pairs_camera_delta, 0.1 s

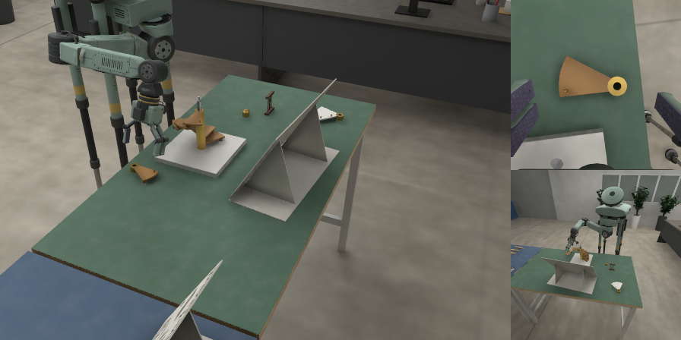R -355 -65 1554, -21 93 30, -85 -32 41, 120. Base. Camera 947, 1 -81 -58

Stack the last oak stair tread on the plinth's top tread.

position x=+0 y=+34 z=+16 rotation rx=-1.0 ry=-0.6 rz=-0.4 | base forward=+0 left=+0 turn_left=+0.0
